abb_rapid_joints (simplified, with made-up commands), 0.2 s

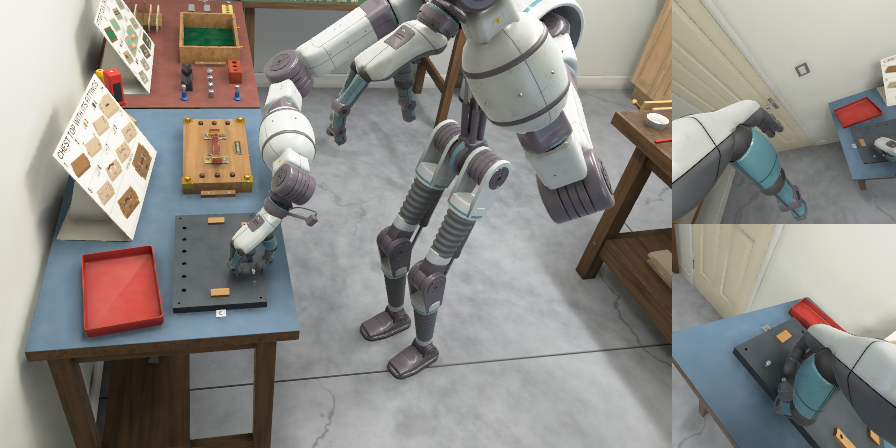R joints 66 15 -83 84 22 -72 75, 716 121 825, 0 0 -100, 100 1 0, 6, tips 24 40 133, 27 77 136, 9 55 93. L joints 79 55 -22 103 64 -109 25, 646 427 1414, 0 0 -100, -100 0 0, 119, tips 21 14 152, 30 -130 154, 6 -130 154. Torso joints 555. Base. Camera 1180 1110 1906, -45 -63 -64, -86 51 10
T_ROB_R: MoveAbsJ [66.3,14.6,-82.8,83.5,21.8,-72.3,75.4], v10, fine, tool0;
T_ROB_R: g_MoveTo 5.8;
T_ROB_R: Set_thumb [24.0,39.6,133.2];
T_ROB_R: Set_index [26.5,76.9,135.6];
T_ROB_R: Set_middle [8.9,54.6,92.9];
T_ROB_L: MoveAbsJ [78.5,55.4,-21.9,103.4,63.7,-109.1,24.8], v10, fine, tool0;
T_ROB_L: g_MoveTo 119.0;
T_ROB_L: Set_thumb [21.4,13.5,151.9];
T_ROB_L: Set_index [29.9,-129.6,153.6];
T_ROB_L: Set_middle [5.8,-130.1,154.5];
Set_torso [554.6];
Set_base [0.0,0.0,0.0];

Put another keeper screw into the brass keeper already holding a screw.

T_ROB_R: MoveAbsJ [66.3,14.6,-82.8,83.6,21.7,-72.2,75.5], v10, fine, tool0;
T_ROB_R: g_MoveTo 5.3;
T_ROB_R: Set_thumb [24.1,41.0,133.1];
T_ROB_R: Set_index [26.5,75.9,135.5];
T_ROB_R: Set_middle [8.9,54.7,92.3];
